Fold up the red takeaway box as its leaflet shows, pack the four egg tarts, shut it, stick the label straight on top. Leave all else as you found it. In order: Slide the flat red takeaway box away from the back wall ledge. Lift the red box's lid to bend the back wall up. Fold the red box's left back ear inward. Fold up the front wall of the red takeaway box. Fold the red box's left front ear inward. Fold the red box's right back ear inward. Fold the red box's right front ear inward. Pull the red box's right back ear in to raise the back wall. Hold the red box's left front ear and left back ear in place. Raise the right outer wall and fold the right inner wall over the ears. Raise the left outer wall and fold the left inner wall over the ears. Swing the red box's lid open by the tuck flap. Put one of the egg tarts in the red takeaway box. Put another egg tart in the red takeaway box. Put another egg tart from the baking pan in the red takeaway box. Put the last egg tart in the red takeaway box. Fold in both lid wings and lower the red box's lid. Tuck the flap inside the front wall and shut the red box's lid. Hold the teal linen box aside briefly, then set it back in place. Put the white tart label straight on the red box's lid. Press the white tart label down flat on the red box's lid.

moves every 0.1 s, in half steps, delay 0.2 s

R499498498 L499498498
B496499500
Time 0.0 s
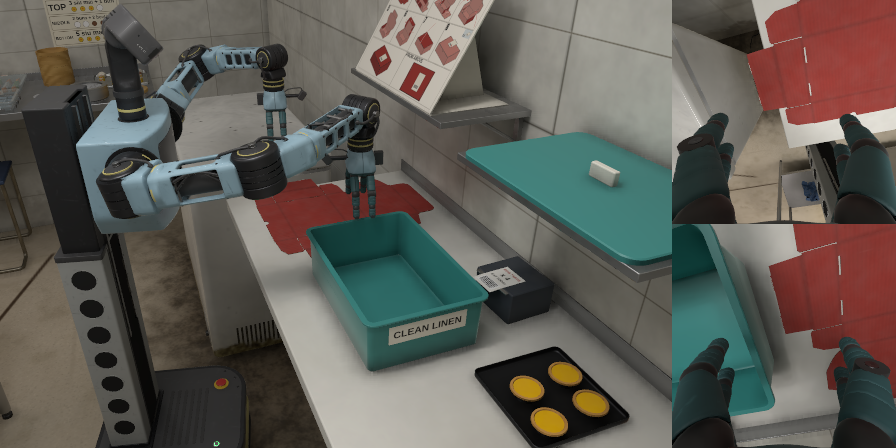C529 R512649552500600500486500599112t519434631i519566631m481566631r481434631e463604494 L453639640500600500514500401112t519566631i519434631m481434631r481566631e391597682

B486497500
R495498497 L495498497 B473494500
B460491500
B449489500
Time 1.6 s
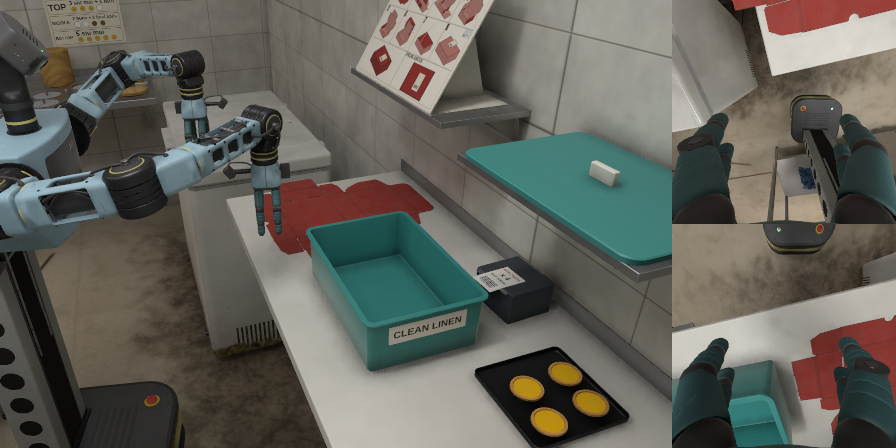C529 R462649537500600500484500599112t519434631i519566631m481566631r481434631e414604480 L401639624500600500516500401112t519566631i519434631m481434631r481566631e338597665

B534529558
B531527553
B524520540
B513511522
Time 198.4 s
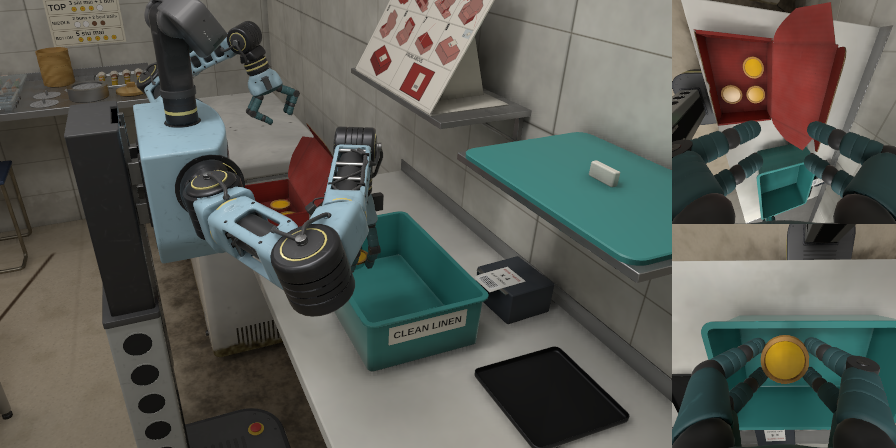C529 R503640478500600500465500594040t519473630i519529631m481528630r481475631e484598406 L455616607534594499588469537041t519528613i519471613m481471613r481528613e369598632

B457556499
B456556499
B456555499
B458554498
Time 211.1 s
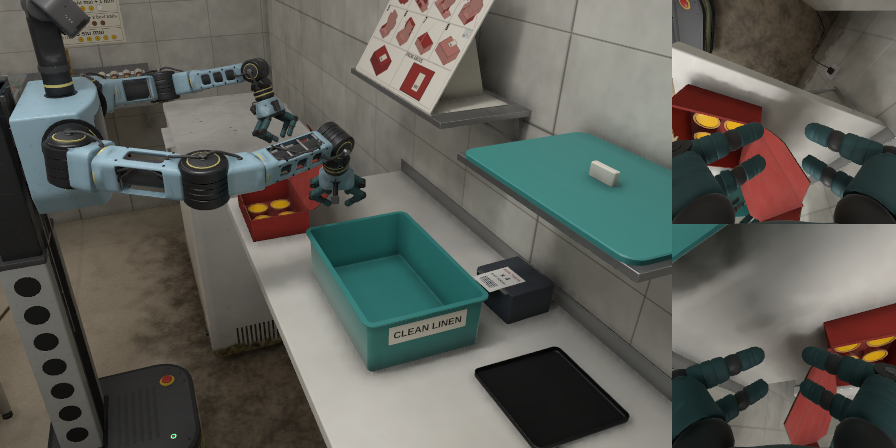C529 R499656566502589546400501503035t519474610i519525610m481524610r481476610e436609494 L459651652530593479569494572035t518526610i519475610m481475610r481526610e368613670

R496496499 L515506499500496498500
L504500501
hold
hold
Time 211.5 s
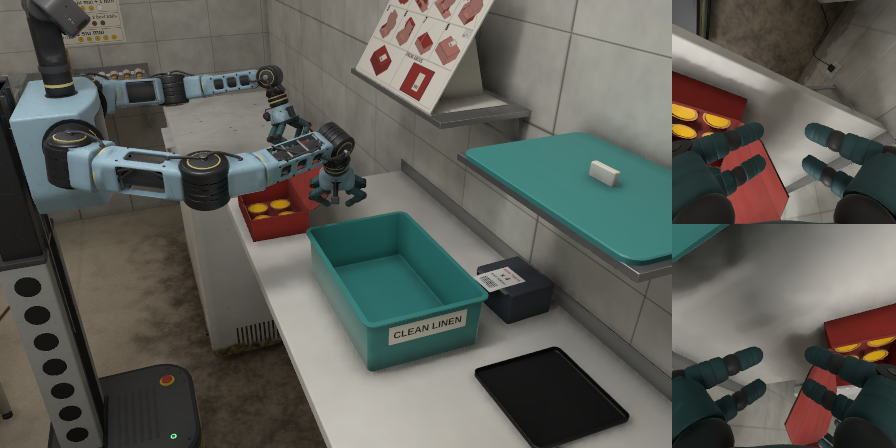C529 R499656566502589546400501503036t519474610i519526610m481525610r481474610e436609494 L465654652531593478567496574035t518526610i519475610m481475610r481526610e372613667

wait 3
R496498499 L496498501
hold
R496498499
L496498499
hold
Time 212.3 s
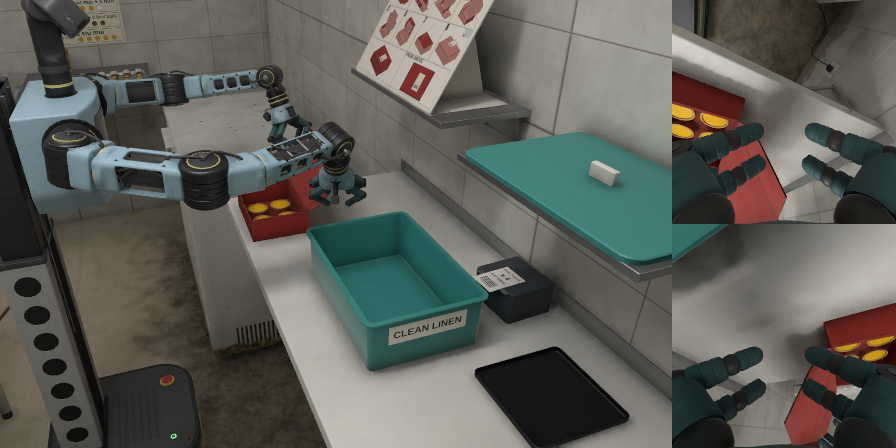C529 R499656566502589546400501503036t519474610i519526610m481525610r481474610e436609494 L465654652531592478566495575035t518526610i519475610m481475610r481526610e372613667

R496498499
hold
R496498501t500504499i500496499m500496499r500504499 L499498498t500496499i500504499m500503499r500496499
R489498512500502498500 L503498486500500498500
R484496523501502496500 L509498471501500496500t500496499m500503499
R478496540t500505500i500494500m500495500r500506500 L515500456t500495500i500505500m500506500r500494500
R477496550t500505500i500495500m500495500r500505500 L521502448501500496500t500495500i500505500m500505500r500495500
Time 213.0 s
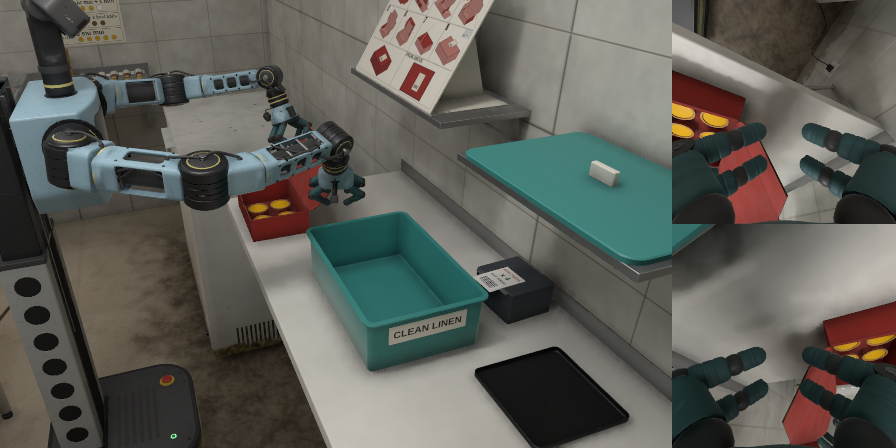C529 R498656567503589546400502503029t519478609i519523610m481522609r481478609e436609493 L466654651532592478566495575028t518522609i519478609m481477609r481522609e372613667

R478498554t500505500i500495500m500495500r500505500 L524504446t500495500i500505500m500505500r500495500
R479498550t500505500i500494500m500495500r500505500 L522504452t500495500i500505500m500505500r500495500
R484498539t500505500i500495500m500495500r500505500 L515504463t500495500i500505500m500505500r500495500
R487498528t500505500i500495500m500495500r500505500 L511502474t500495500i500505500m500505500r500495500
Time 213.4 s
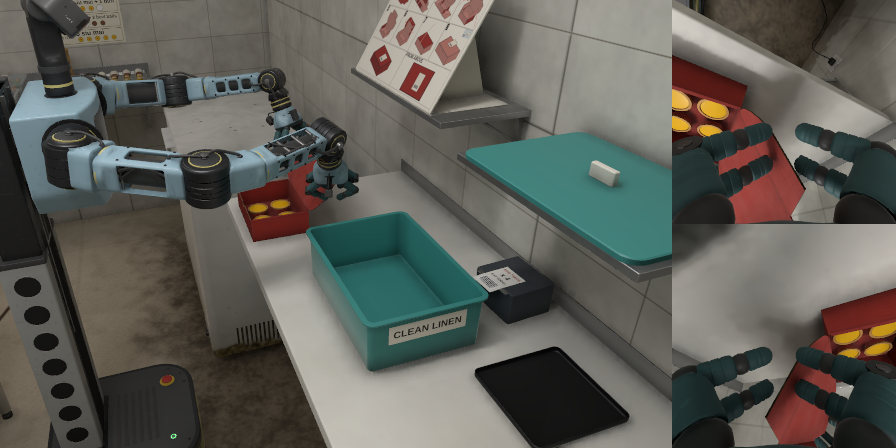C529 R495656575504588546400502503017t519484609i519517610m481517609r481483609e436609497 L470655643533592479566493575016t518516609i519483609m481483609r481517609e376614664

R492498517t500505500i500495500m500495500r500505500 L504500483t500495500i500505500m500505500r500495500
Rt500505500i500495500m500495500r500505500 Lt500495500i500505500m500505500r500495500
R495500503t500505500i500497500m500495500r500505500 L500498494t500499500i500503500m500505500r500495500
R495500503t500501499i500498499m500499499r500501499 Lt500501500i500499500m500505500r500500499
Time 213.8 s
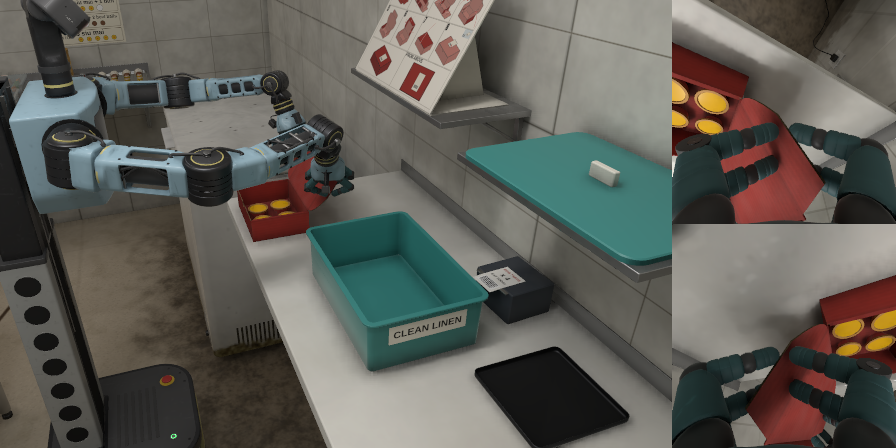C529 R494656578504588547400502503006t519489610i519511610m481512609r481489610e437609499 L471655640533592479566493575006t519510610i519489609m481489609r481511610e377614662

Rt500502497i500496497m500497497r500504496 Lt500498498i500502498m500502498r500497497
Rt500504495i500494495m500495495r500506494 L501500496t500495497i500504497m500503496r500494495
R497500503i500494496m500495496r500507495 Lt500494497i500507496m500505496r500491494
Rt500504497r500506496 Lr500492495
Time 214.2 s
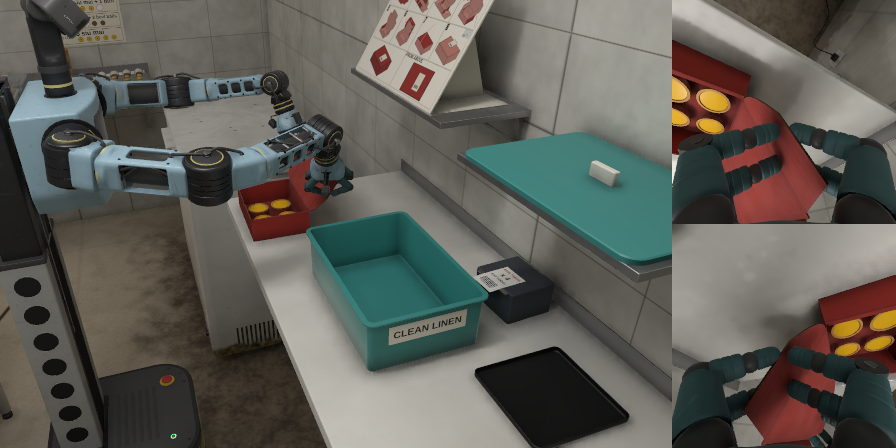C529 R494656579504588547400502503004t519490609i519510608m481510608r481490609e437609499 L471655639533592479566493575004t519510609i519489608m481491609r481511609e378613662

hold
hold
hold
R490496500492514506500 L487494493494488517500
R480492497484528513500 L475488485484474531500
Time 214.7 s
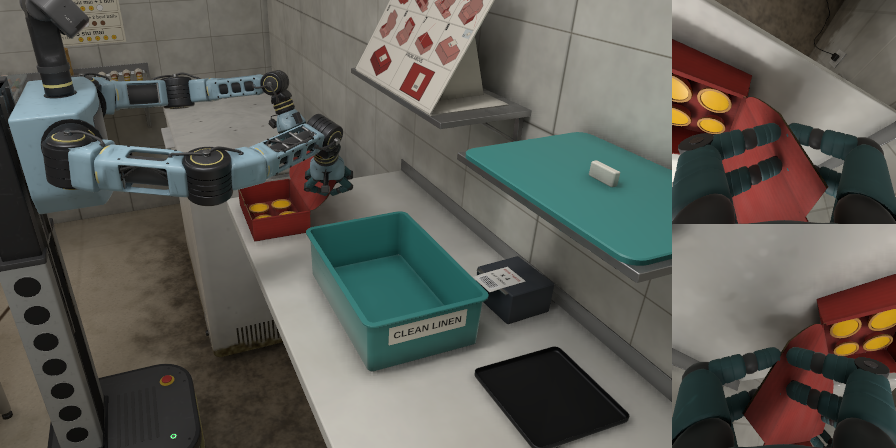C529 R494655579503588547400502503004t519490608i519510608m481510608r481490608e437609499 L471655639533592478566494575003t519509609i519490608m481491608r481510609e378613661

R474488496479540519500 L468484480479462536500
R470486497478544523500 L467484475476456529500
R466486498485546527500 L467486473478452523500
R463486499493548527500e501486502 L468486471477450519500t500499499r500496498
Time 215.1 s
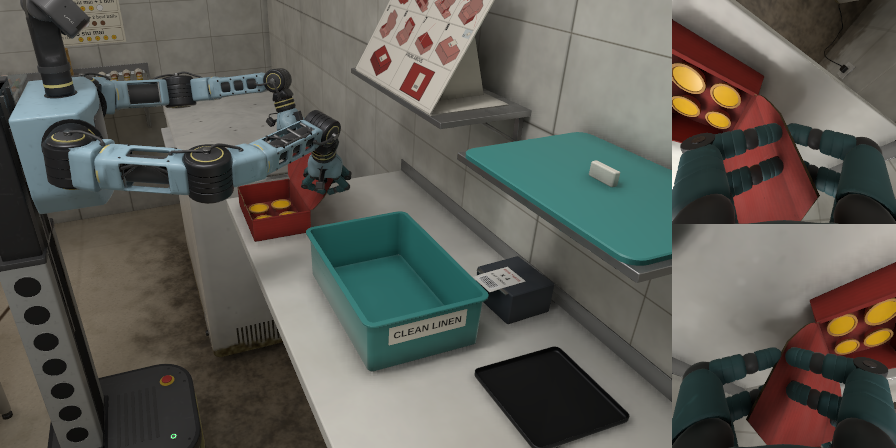C529 R491654578503592540402496517001t519491608i519509607m481509607r481492607e437607500 L468653637523594475555509583000t519507608i519492608m481492608r481508608e380612660

R461486501501550529500i500498499m500497499r500502499e500488490 L470488470473448510500
R460486502505552528500r500502499e499494479 L471490468467448498500e455524540
R458488504515552524500 L471492466466448489500i500503498m500502498r500497498
R457490508524552518500t500501500 L471494468465448483500
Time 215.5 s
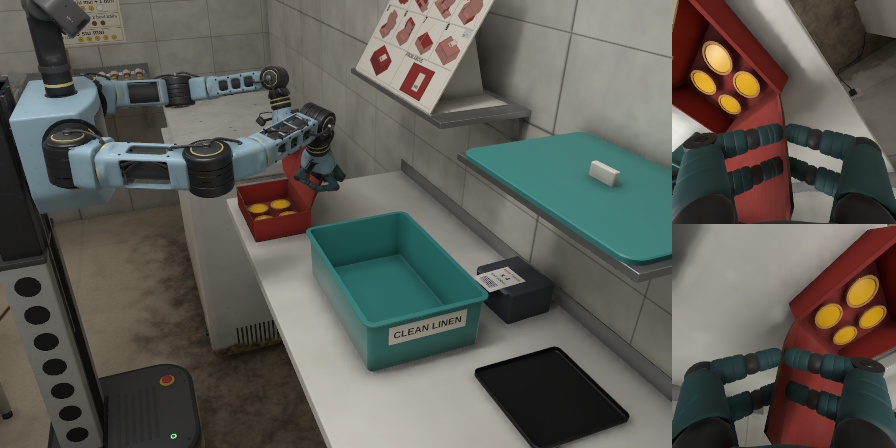C529 R486653578499593536411483542000t519492607i519507607m481508607r481493607e437605499 L464652633523592469530524592000t519507607i519493607m481493608r481507607e375614664

R457494508534552513500 L471498466467450473500
R457496508537552507500i500498499 L471502468470452462500
R459498506544550498500 L471504466472456454500i500503497m500503497
R459502506546548489500 L471508468476460449500
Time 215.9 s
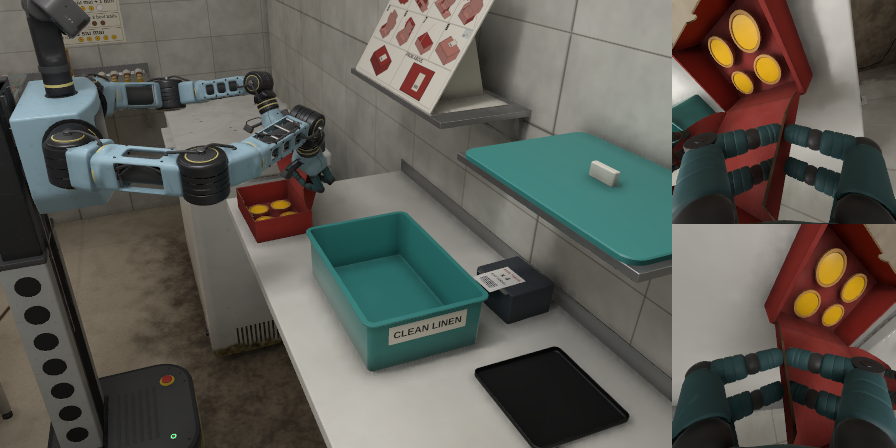C529 R480651579502588547428468562000t519493607i519508607m481508607r481493606e435607488 L461651628542582463507538592000t519507607i519492608m481492608r481507607e363620672

R459504506550546482500 L468512471484474447500
R459506506549542475500i500497497m500496497r500501500 L463518474495488445500t500499501i500506495m500506495r500498499
R458508504545526468500 L462522478504500443500
R455512499539510460500i500496496m500495496 L463524483510504445500t500500502i500507494m500507494r500499501
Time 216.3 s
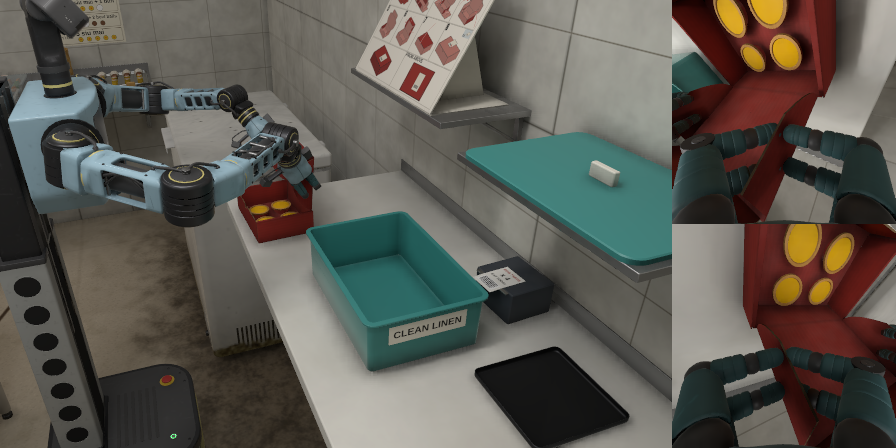C529 R475652580523574564443457570001t519492607i519509609m481509609r481493606e430611474 L457651624570563466500547588001t518507606i519490609m481490609r481507606e349625677

R456514495532500454500 L470520486508504459500
R458516494526496453500
R468512494519494466500
R480508499i500494494r500502501
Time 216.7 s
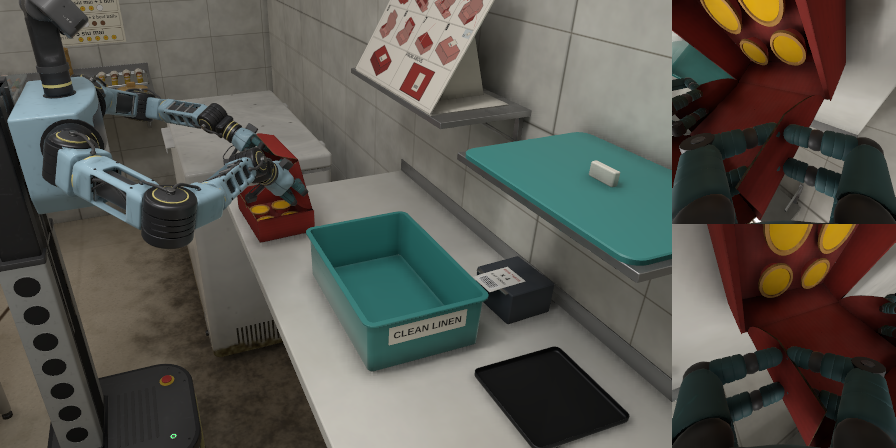C529 R469653580542552574439455566002t519491608i519509610m481510609r481492606e423618466 L452653622584544468512541590002t518508607i519490610m481490610r481507606e339630678

Li500508492m500508493r500499502
Rm500494494
hold
R500500502500500498500
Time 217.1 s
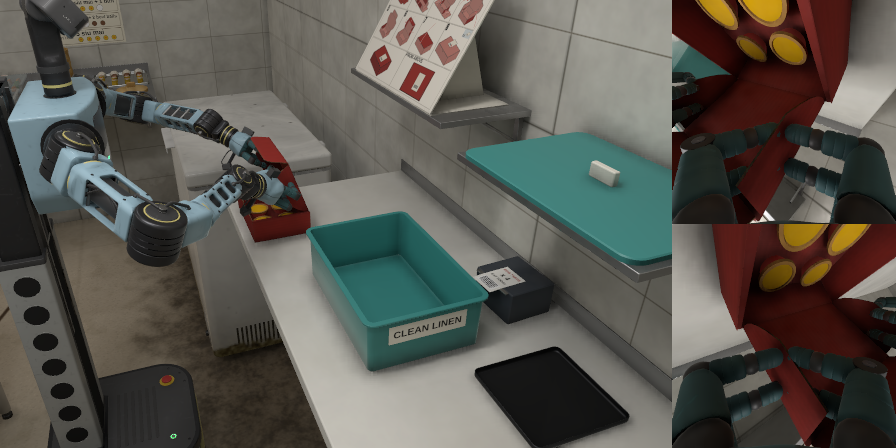C529 R466654579546542578433458562002t519492607i519510610m481510610r481491607e420621463 L451654622585542468514541590003t518509607i519490610m481490609r481508606e338630678

Lm500508493r500499503
hold
hold
R494506500501498486500t500501501r500501502 L495508495508500492500
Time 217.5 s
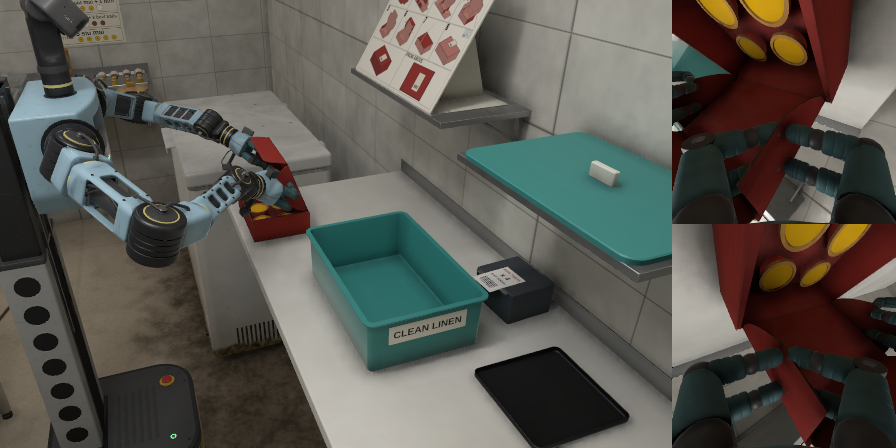C529 R466654579546542578433459562002t519492607i519510610m481510610r481491607e420621463 L451654622585542468514541590003t518509608i519490610m481490609r481508607e338630678

R488514497502494476500t500500502i500495495m500495494 L487516493515500481500t500499501i500506493m500507493r500500502e479538485
R483520494502492466500m500496494r500500502 L482522491521498474500i500505494m500506494e466560473
R481522493503492462500t500499502i500496495m500497495 L480524491524498471500i500504495m500505495e456586454
R481524493504492460500m500497496 L482524491524498469500m500504496r500500502e441618423
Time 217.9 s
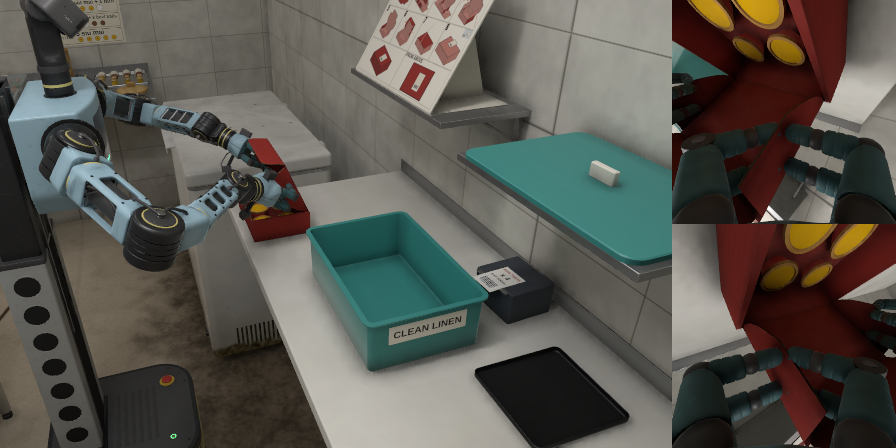C529 R465655579548537580428464560003t519491607i519510610m481510609r481491607e418624462 L450655621588537471516534593003t518509608i519490610m481490609r481508607e335634676

R481522493505494462500i500496496 L481524495526496471500i500503496e431630396
R484518496503494472500i500497496m500498497 L485522501520494478500t500499501m500503497e445604408
Le466562438
Rm500498498
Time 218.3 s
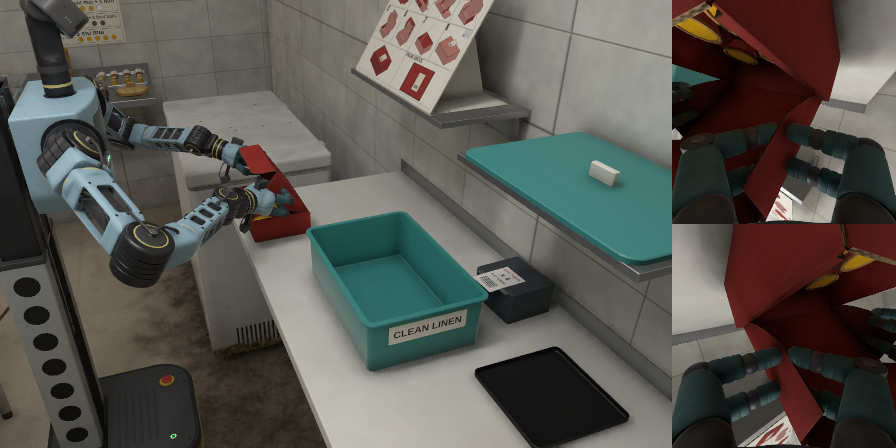C529 R462658577551525582420478556004t519490608i519510609m481510608r481489608e412631460 L447658620593526476519520596003t518509608i519490609m481491608r481510607e326651664

R501504502i500497497 Li500503497m500502498
Rm500498498 L501506502502500500500
L501504502
hold
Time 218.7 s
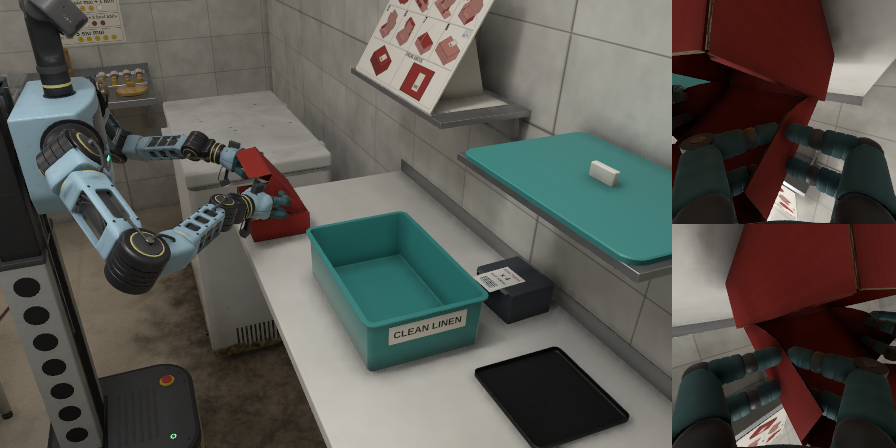C529 R461659577551523583419480555004t519490608i519510609m481510608r481489608e411632460 L446658621594525478518517597003t518509609i519490609m481490609r481509607e324654661

hold
Ri500498498r500501501
R502500500i500499499m500499499r500501500
R502500499t500499500i500501500m500501500r500499500
R502498499t500496500i500503500m500503500r500496500
R499496496t500494500i500505500m500505500r500494500 L500504500
R494494492t500485502i500515501m500515502r500485503
R483490487t500480504i500516503m500516504r500485504
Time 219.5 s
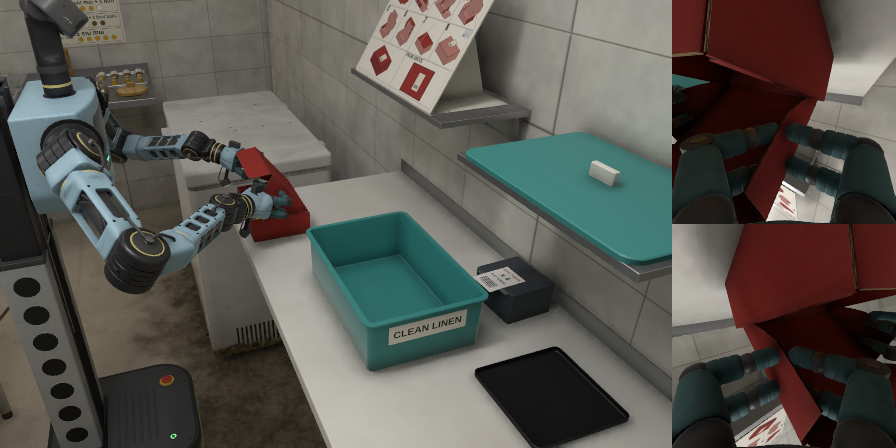C529 R461659577551523583419480555010t519487608i519513609m481513609r481486608e411632459 L447659621594525478518517597003t518509609i519490609m481490609r481509608e324654661

R473486483t500484504i500512503r500489504
R468482469t500494502
R473480452t500499501
R487480429
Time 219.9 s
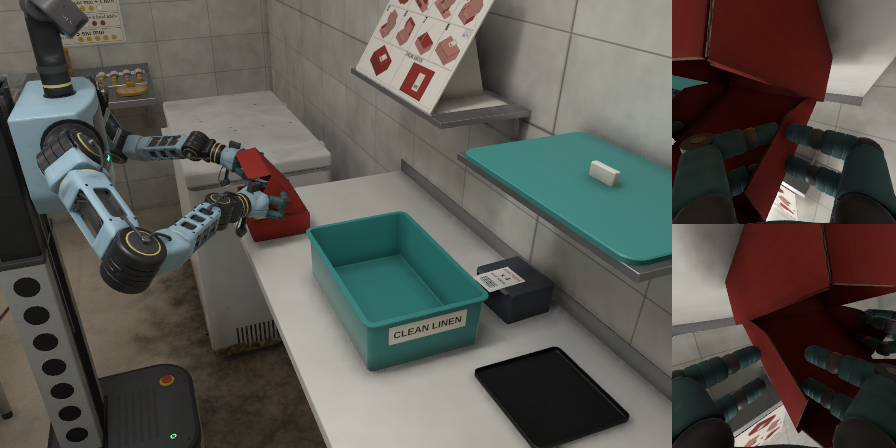C529 R458657575551523583419480556040t519471613i519527612m481527612r481473612e409630457 L447659621594525478518517597003t518509609i519490609m481490609r481509608e324654661

R500478416498500500500r500499500
R504474427486494497500
R498468448472486495500
R494460466465482493500
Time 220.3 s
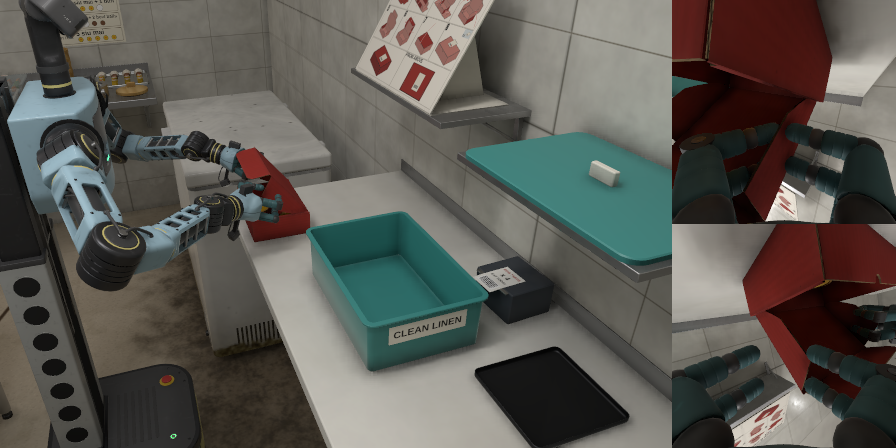C529 R457654563551525582419482556041t519471613i519528613m481528613r481472613e403621448 L447659621594525478518517597003t518509609i519490609m481490608r481509608e324654661

R493456471459480492500
R488454472455478491500
R484452473452476492500
R480450481448470493500
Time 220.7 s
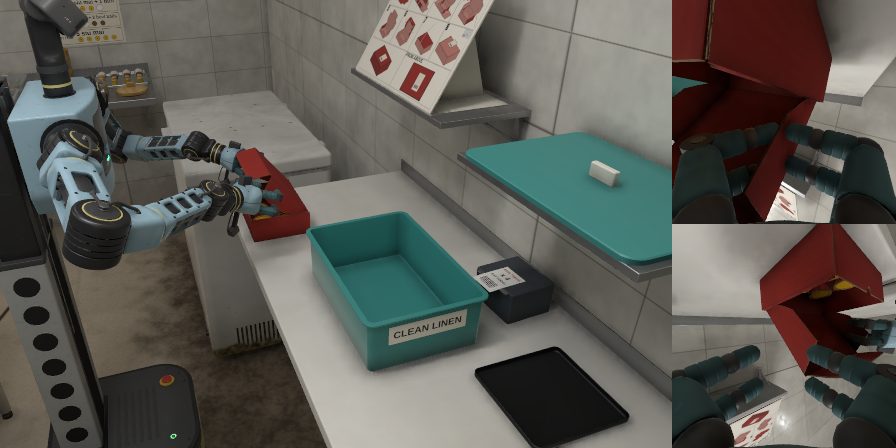C529 R457648558545540580414497550041t519471613i519528613m481528613r481471613e402608445 L447659621594525478518517597003t518509609i519490609m481490608r481509608e324654661

R475446494440466491500
R474446514432460491500
R475450543424458489500e607502576
R477456568423458487500e636496616
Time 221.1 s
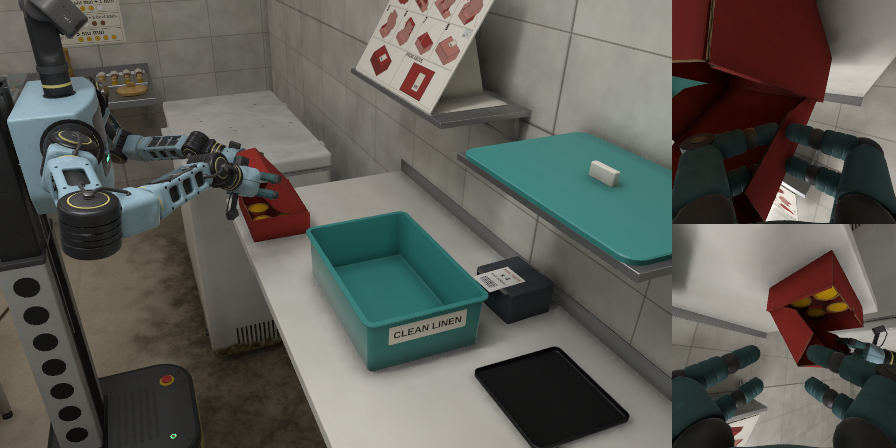C529 R454640555536561571407514535041t519471613i519528613m481528613r481471613e404605446 L447659621594525478518516597003t518509609i519490609m481490608r481509608e324654661

R479458585421460487500
R481464594423462485500
R481468600425464486500
R480482604434468486500
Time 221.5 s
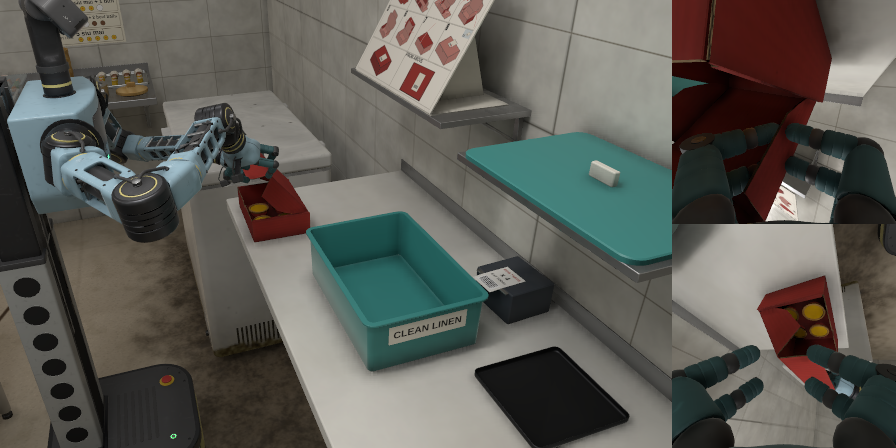C529 R451635566527584548404529504041t519471613i519528613m481528613r481471613e425604466 L447659621594525478518516597003t518509609i519490609m481490608r481509608e324654661

R481498611443474488500
R480514615453478490500
R481526619461480492500
R485534603469484492500e499482644
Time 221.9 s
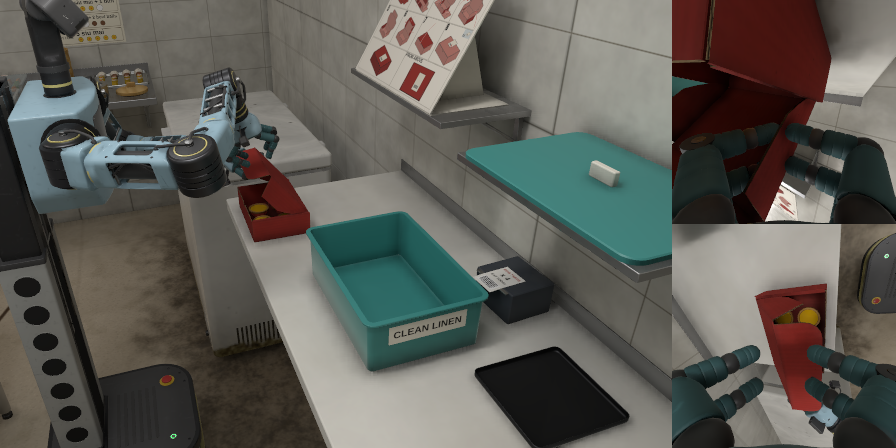C529 R449634582527594522408532478041t519471613i519528613m481528613r481471613e436598496 L447659621594525478518516597003t518509609i519490609m481490608r481509608e324654661

R489540569
R494540533
R498536510499498498500
R498526500
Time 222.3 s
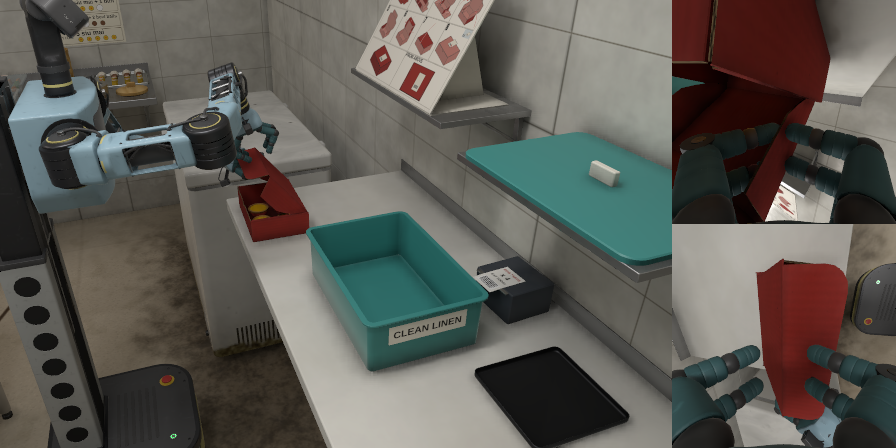C529 R447639596529595510410530468041t519471613i519528613m481528613r481471613e436596514 L447659621594525478518517597002t518509609i519490609m481490608r481509608e324654661

hold
Li500502498r500499499
hold
hold
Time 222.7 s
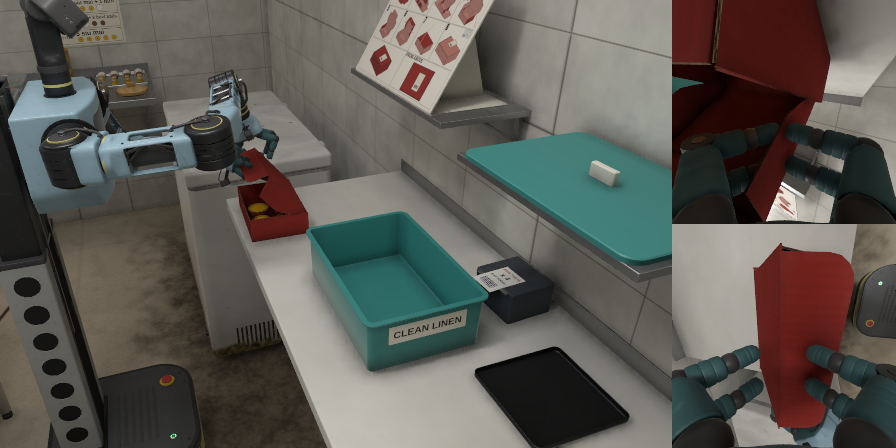C529 R447643596529595510411531467041t519471613i519528613m481528613r481471613e436598514 L447659621594525478518517597002t518509609i519490609m481490608r481509608e324654661

Ri500501500
Ri500502501
hold
hold
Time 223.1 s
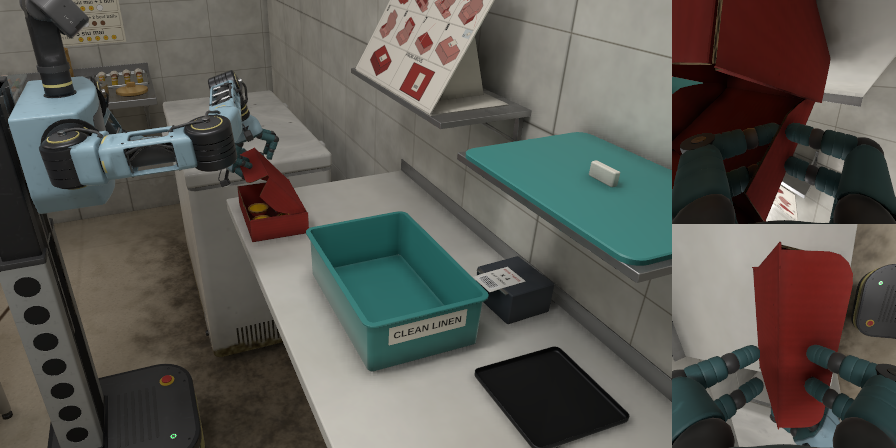C529 R447643596529595510411531467041t519471613i519528612m481528613r481471613e436598514 L447659621594525478518517597002t518509609i519490609m481490608r481508608e324654661

R500502498
hold
hold
hold
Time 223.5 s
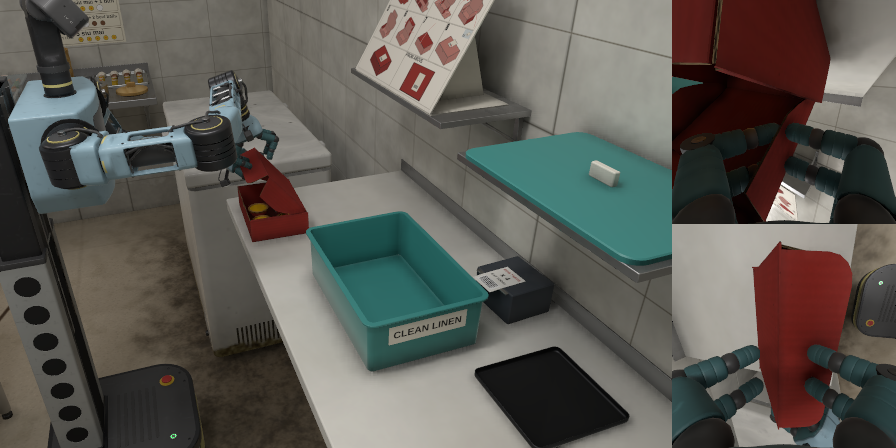C529 R447643596529595510411531467042t519471613i519529613m481528613r481471613e436598514 L447659621594525478518517597002t518509609i519490609m481490608r481508608e324654661

hold
Lm500502499
Lt500499500i500501500m500501500e500504494
L498498500t500501500i500499500m500499500r500501500
Lt500503500i500497500m500497500r500503500
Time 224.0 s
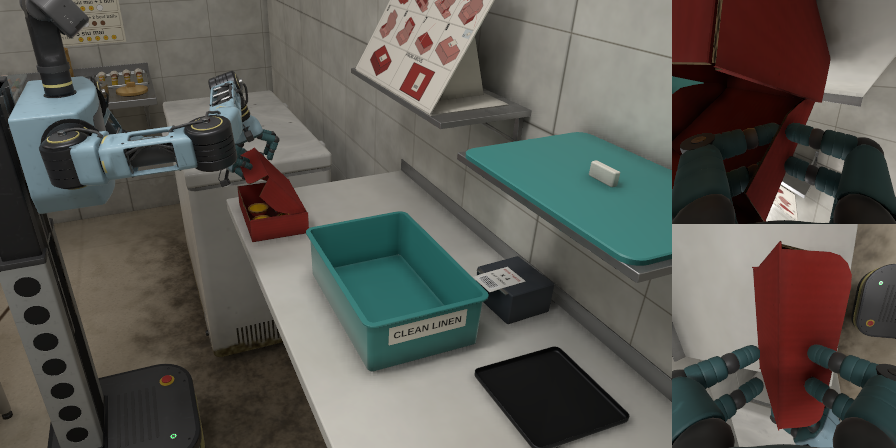C529 R447643596529595510411531467042t519471613i519529613m481528613r481471613e436598514 L447659621594525478518517597003t518509609i519490609m481490608r481508608e324655660

Lt500506500i500495500m500495500r500506500
Lt500514500i500489500m500488500r500512501
Lt500514500m500491500r500511501
Lt500507500
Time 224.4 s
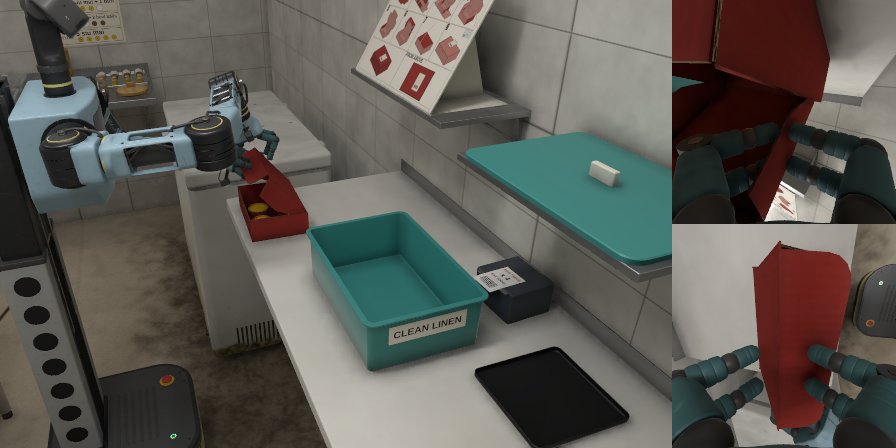C529 R447643596529595510411531467042t519471613i519529613m481528613r481471613e436598514 L447659621594525478518517597011t518513609i519487609m481486609r481512608e324655660

Lt500501500m500497500
Lt500498500
Li500499500
Le500508494
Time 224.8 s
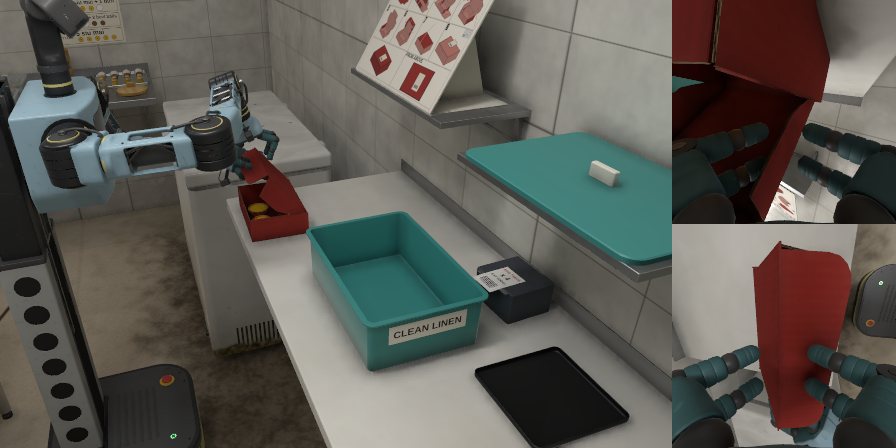C529 R447643596529595510411531467042t519471613i519529613m481528613r481471613e436598514 L447659621594525478518517597028t518523609i519479609m481478609r481522609e324655660

L498500500
L492498498e493510488
L486496497e487510486
L475496494e474514479
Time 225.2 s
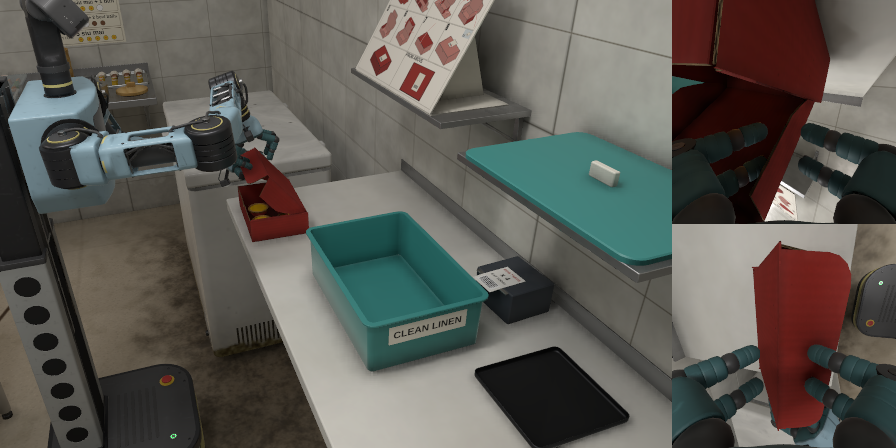C529 R447643596529595510411531467042t519471613i519529613m481528613r481471613e436598514 L446659621594525478519517597028t518522609i519478609m481478609r481522609e323656659

L463494491e465514475
L454494493e455512474
Ri500501500 L448492502e446504478
Ri500500499 L445494532e437486497
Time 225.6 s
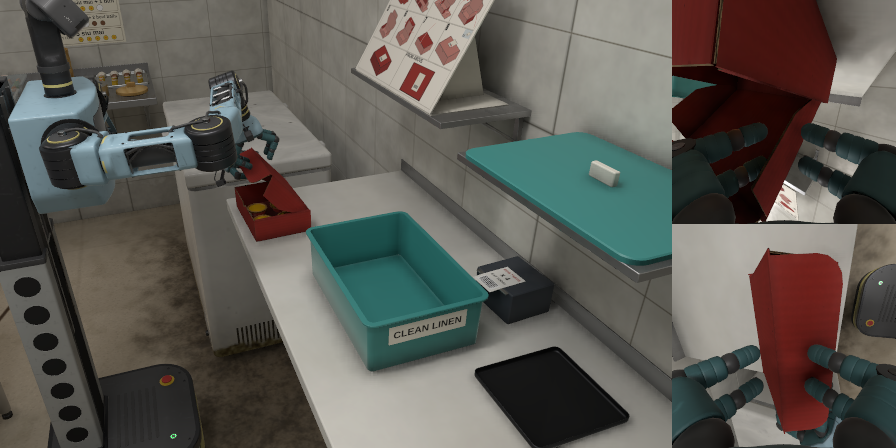C529 R447643596529595511411531467042t519471613i519529613m481528612r481471613e436598514 L442659621594525478519517597028t518522609i519478609m481478609r481522609e318658656

Ri500501500m500501501 L449494564502502500500e438462526
Ri500501500 L483490584519514507500e484416589
Ri500501500 L521484596539528516500m500501500
Rm500501501 L554480606558538523500
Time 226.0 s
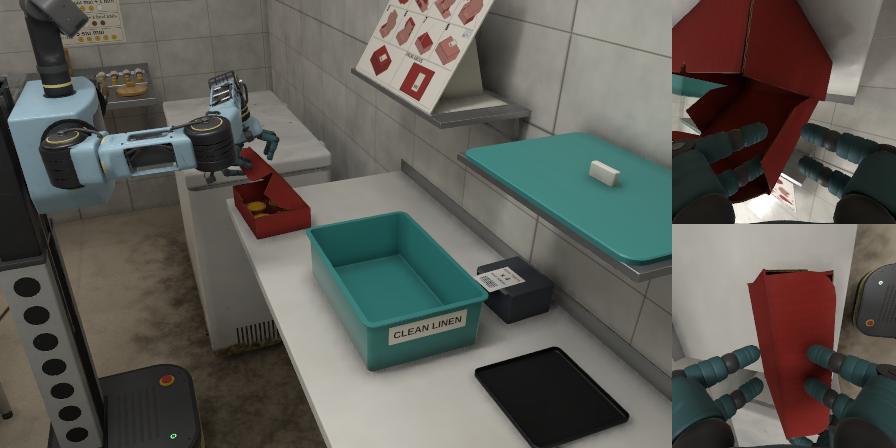C529 R447643596529595511411531467041t519471613i519529613m481529613r481471613e436598514 L435658628593527476520515597028t518522609i519478609m481477609r481522609e309653659

L570478616567540527500m500502500
L580478610570540526500
L590480586568542525500
Rm500499499 L610492540564544524500m500501499
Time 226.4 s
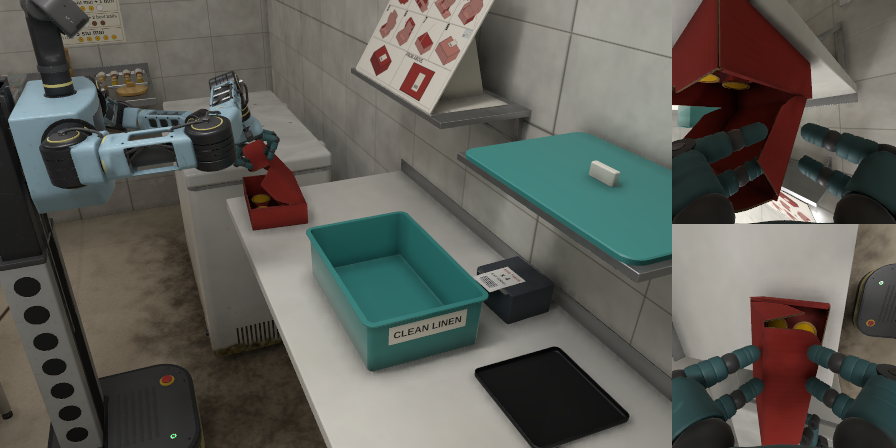C529 R447643596529595510411531467041t519471613i519528613m481529614r481472613e436598514 L444656644583547470540488591028t518522609i519478609m481478610r481522609e324633677

L633508496560542525500
L651520463560540523500
R501500496 L658528445558538523500
L645532431553534519500
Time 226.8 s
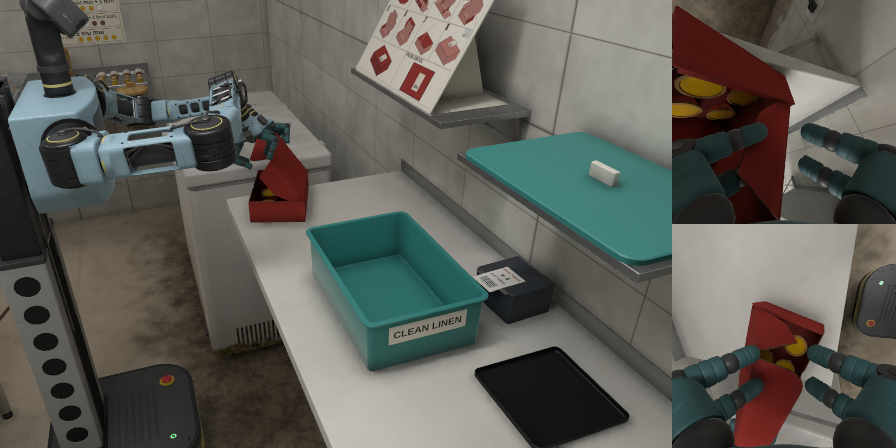C529 R447643596529595510411531467041t519471613i519528613m481529613r481472613e436598514 L463658649569567471562468572028t518522609i519478609m481479609r481522609e350634672

L625538422546526515500m500499500
L594548412533516510500m500501500
L563556404521508505500
L539564402
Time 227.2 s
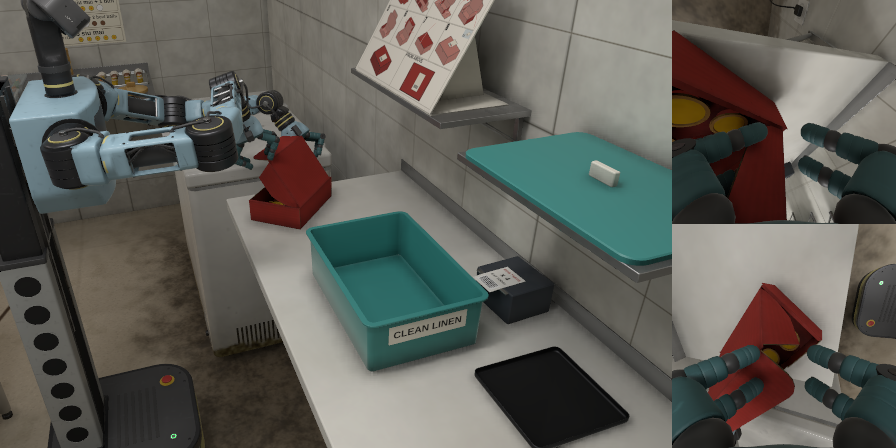C529 R447643596529595511411531467041t519471613i519528613m481528613r481472613e436598514 L484664639557579478576460551028t518522609i519478609m481477609r481522609e376628657

L525572407
L511572422
L498580442i500497503
L496580460i500493507
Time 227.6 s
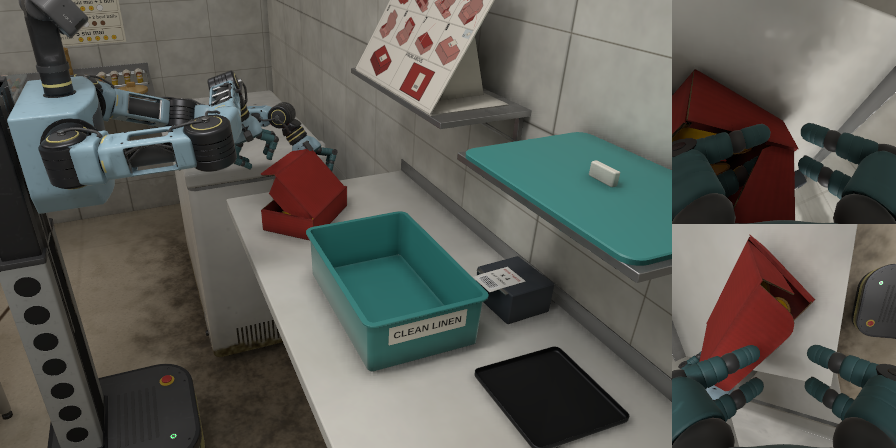C529 R446643596529595511411531467041t519471613i519528613m481528613r481472613e436598514 L489669626555581479577459549022t518522609i519483603m481477610r481522609e383628647

L508506500500500500500i500490508m500502499
L513504505i500486510
L516502510i500482511m500502499
Li500485510m500501500
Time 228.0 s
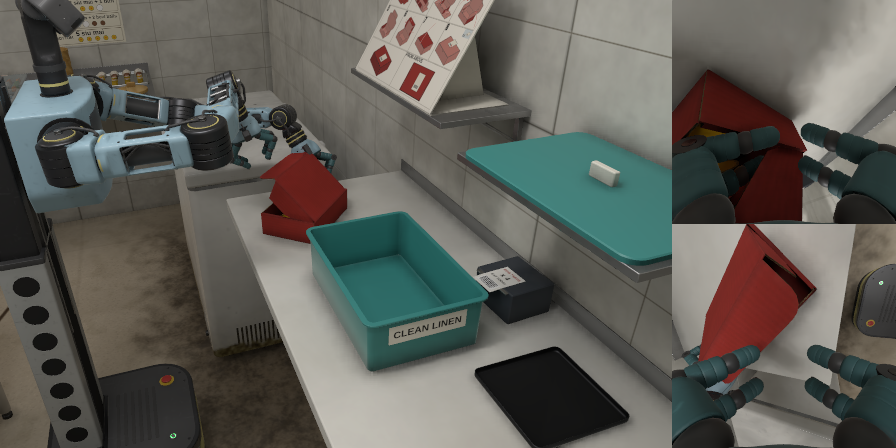C529 R447643596529595511411531467041t519471613i519528613m481528613r481472613e436598514 L488670624550583476581466548022t518522609i519484604m481478609r481522609e385626645

Li500487508m500501500
Li500488507
L499508496499498496500
L499508496m500503498
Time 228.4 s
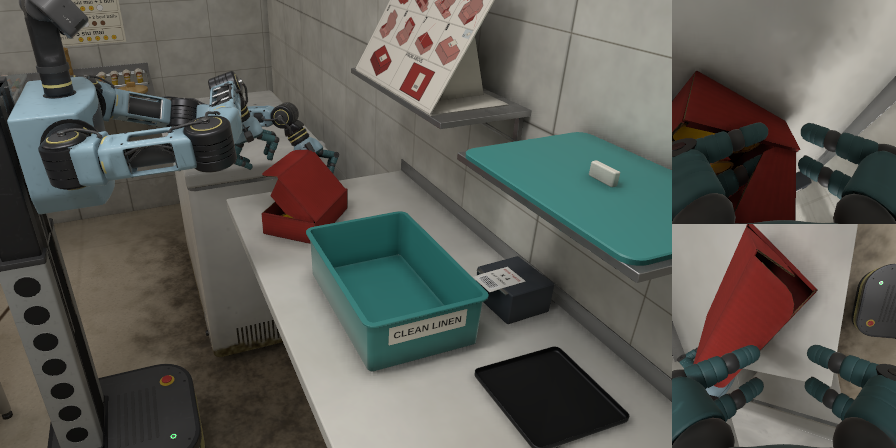C529 R447643595529595511411531467041t519471613i519528613m481528613r481472613e436598514 L489669625553582478579462548028t518522609i519478609m481476610r481522609e384627646

L499506498i500490505m500504498
L499506498
L499504498i500491504
L499502498i500492503m500505497
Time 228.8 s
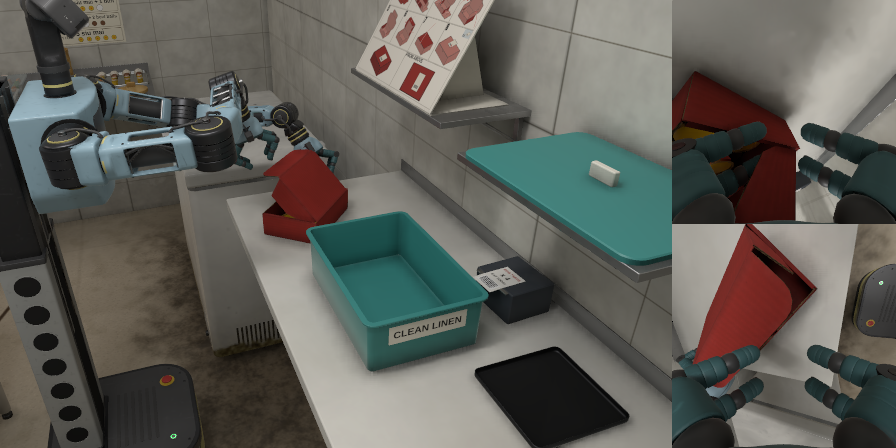C529 R447643596529595511411531467041t519471613i519528613m481528613r481472613e436598514 L489669625553582478579462548029t518522609i519476611m481476610r481522609e384627646

Li500493503
Li500494502m500505497
L497504495i500496501m500504498
Li500497500
